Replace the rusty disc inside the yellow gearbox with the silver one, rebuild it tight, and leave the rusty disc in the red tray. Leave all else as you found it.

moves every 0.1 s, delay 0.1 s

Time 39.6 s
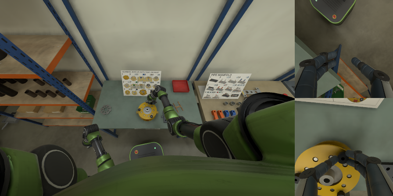C560 R513731366501600502594498535017t500479644i512512646m488512646e546649290 L395726272500600500429500429034t500527646i512475647m488475647e458654216 E489560

R500498499498419500500
R500498498498419500500
R500498498498419500500
R500498498498419500500
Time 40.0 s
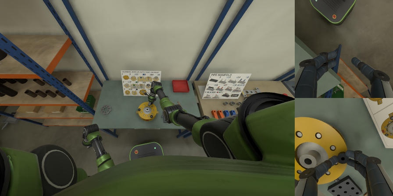C560 R513731366500600502531498595017t500479644i512512646m488512646e539641305 L395726272500600500429500429034t500527646i512475647m488475647e458654216 E489560

R501498497498419499500
R501498497499419499500
R501498497499419498500
R501498497499419498500
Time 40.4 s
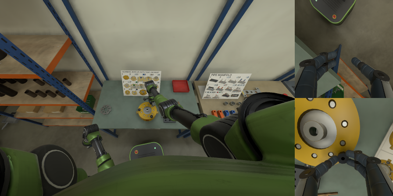C560 R513730366499600502455498589017t500479644i512513646m488513646e534637308 L395726272500600500429500429034t500527646i512475647m488475647e458654216 E489560

R501498497499420498500
R502498497500420498500i500473486
R502498498500420498500
R502498498501419499500
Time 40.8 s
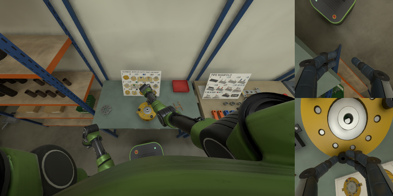C560 R512730365498600500402498520017t500479644i512513646m488513646e532643298 L395726272500600500429500429034t500527646i512475647m488475647e458654216 E489560

R502498498501419499500
R502498498501419499500
R502499498501419499500
R502499499502422499500
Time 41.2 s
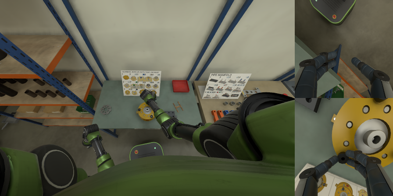C560 R512730365499600499423498436017t500479644i512512646m488513646e538651283 L395726272500600500429500429034t500527646i512475647m488475647e458654216 E489560

R502498499502428500500
R502498499502434500500t500526488i500477489m500476488
R502498500502449501500t500512496i500490496m500490496
R502498500502466501500t500499500i500501500m500501500
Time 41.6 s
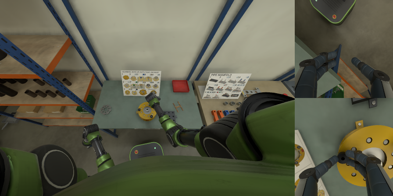C560 R513730365501600498493498400017t500479644i512512646m488513646e545655272 L395726272500600500429500429034t500527646i512475647m488475647e458654216 E489560

R501498500502482501500t500498500i500502500m500502500
R501499500501492501500t500497500i500503500m500502500
Rt500497500i500503500m500503500
Rt500494501i500510500m500510500
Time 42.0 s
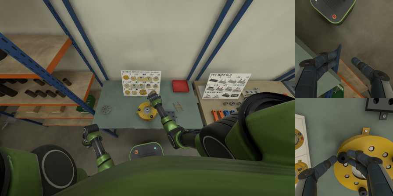C560 R513730365501600500515500401024t500475644i512516646m488517647e547655270 L395726272500600500429500429034t500527646i512475647m488475647e458654216 E489560

Rt500496501m500511500
Rt500499501m500508500
R500499499500507500500t500502501m500503500
R500498498500524500500
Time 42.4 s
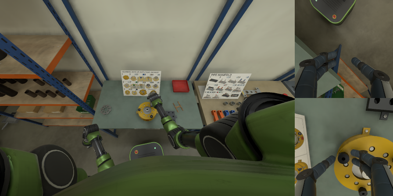C560 R513730365500600500514500401036t500472645i512525646m488526647e547655270 L395726272500600500429500429034t500527646i512475647m488475647e458654216 E489560

R499498499500541500500
R499497499500556500500
R500497500500568500500
R500496501501575500500
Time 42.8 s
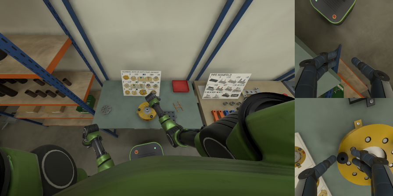C560 R512730365499600499462499408035t500474646i512525646m488526647e543654274 L395726272500600500429500429034t500527646i512475647m488475647e458654216 E489560

R500497501501579499500
R500498501501580498500
R501498501500581498500
R501498500499581499500
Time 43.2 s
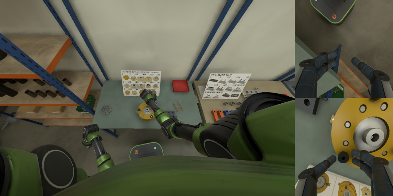C560 R512729365499600501404499471035t500474646i512525646m488526647e536649287 L395726272500600500429500429034t500527646i512475647m488475647e458654216 E489560

R502498500499580499500
R502498499499580500500
R502498499498580500500
R502498498498581500500
